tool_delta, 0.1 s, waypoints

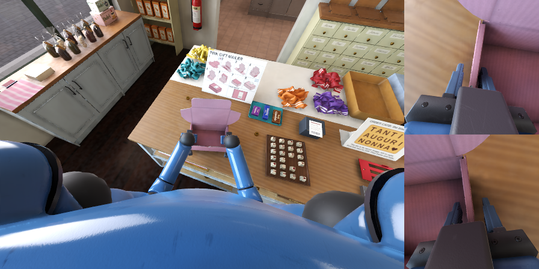R 166 792 409, 8 84 54, 100 -7 -4, 42. L -80 792 424, -3 84 54, 99 8 -7, 32. Base. Camera 826, 0 88 48, 100 0 0

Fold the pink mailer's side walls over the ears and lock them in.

R509500493505484504504 L509501493495485496509 B500500500
